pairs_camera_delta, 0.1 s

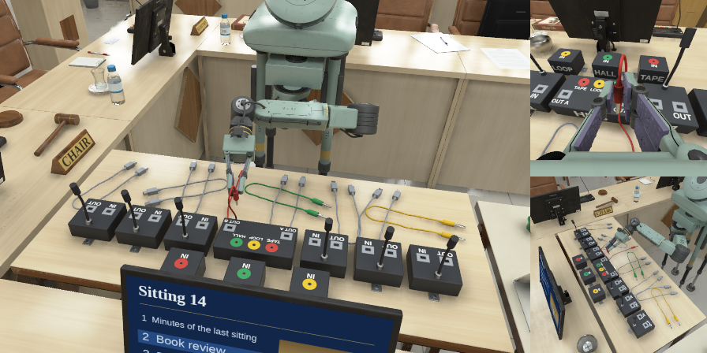R -75 26 1108, -4 86 -51, -100 -3 2, 13. Base. Camera 827, 1 -80 -60

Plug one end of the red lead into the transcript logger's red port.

position x=-19 y=+23 z=-38 rotation rx=-8.5 ry=+2.2 rz=+2.5 grip=-13 | base forward=+0 left=+0 turn_left=+0.0
